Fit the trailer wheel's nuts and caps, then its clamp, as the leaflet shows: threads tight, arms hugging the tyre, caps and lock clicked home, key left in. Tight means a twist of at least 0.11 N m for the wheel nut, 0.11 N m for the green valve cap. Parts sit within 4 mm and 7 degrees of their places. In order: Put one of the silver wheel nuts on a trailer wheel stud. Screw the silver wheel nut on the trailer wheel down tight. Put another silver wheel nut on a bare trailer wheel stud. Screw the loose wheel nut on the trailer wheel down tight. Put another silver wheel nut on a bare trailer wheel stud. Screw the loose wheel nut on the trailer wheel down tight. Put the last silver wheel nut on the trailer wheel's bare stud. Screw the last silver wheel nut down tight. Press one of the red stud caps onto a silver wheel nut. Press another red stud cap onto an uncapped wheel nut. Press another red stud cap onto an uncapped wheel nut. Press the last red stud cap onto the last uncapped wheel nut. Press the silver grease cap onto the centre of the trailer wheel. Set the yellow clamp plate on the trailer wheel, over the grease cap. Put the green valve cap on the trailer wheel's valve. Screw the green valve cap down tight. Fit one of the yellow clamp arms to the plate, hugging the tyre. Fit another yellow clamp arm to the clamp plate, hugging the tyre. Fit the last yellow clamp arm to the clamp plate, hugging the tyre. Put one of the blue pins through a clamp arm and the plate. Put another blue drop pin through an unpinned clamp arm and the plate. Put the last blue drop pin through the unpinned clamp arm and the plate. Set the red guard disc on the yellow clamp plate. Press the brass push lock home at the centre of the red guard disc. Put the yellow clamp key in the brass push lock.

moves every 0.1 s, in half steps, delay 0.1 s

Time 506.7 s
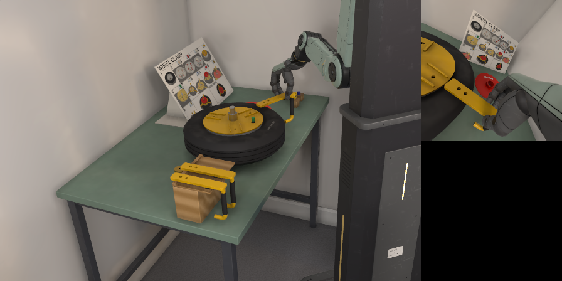C528 R556684683500600500445500583025t520533648i531578650m508578649r487552567e589622575

hold
hold
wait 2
R498498496
R496502495
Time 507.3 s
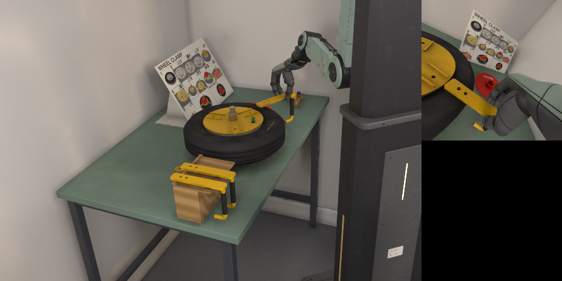C528 R556684683500600500445500584025t520533648i531578650m508578649r487552567e589623575

R494504496
R494504496
R494504496502498499500
R491502495
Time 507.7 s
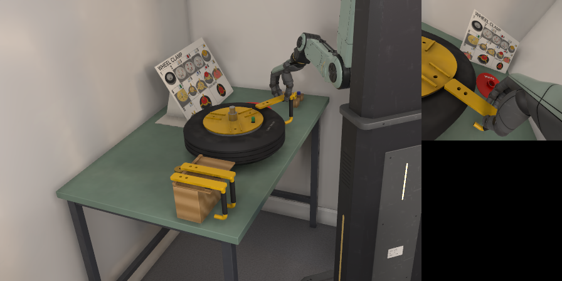C528 R554685682500600500445500583025t520533648i531578650m508578649r487552567e589623574

R491500493500500500500
R491498493
R491496493
R491496493
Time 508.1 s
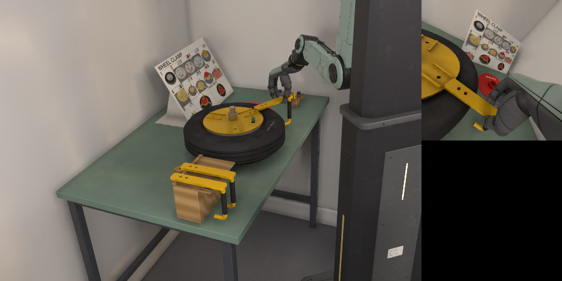C528 R553686681500600500445500583025t520533648i531578650m508578649r487552567e589623574

R491496493
R492496492
hold
hold
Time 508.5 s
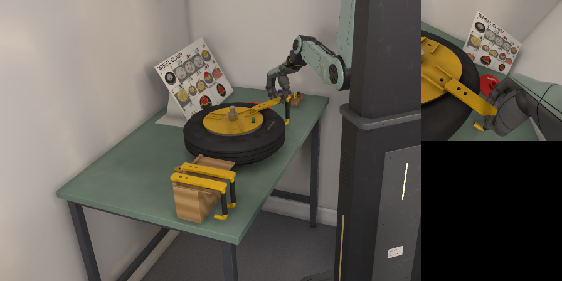C528 R551686679500600500445500583025t520533648i531578650m508578649r487552567e589623573

hold
hold
hold
R498496501
hold
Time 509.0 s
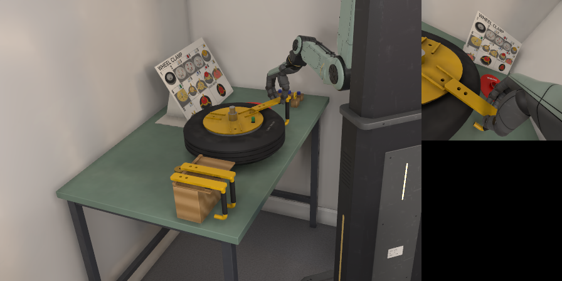C528 R551686679500600500445500583025t520533648i531578650m508578649r487552567e589623573

hold
hold
R493496494
R481496486
R470498480
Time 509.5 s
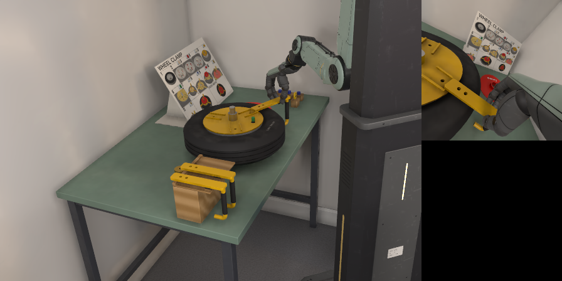C528 R550686679500600500445500583025t520533648i531578650m508578649r487552567e589623573

R464498476
R463498474
R464498476
R472498479
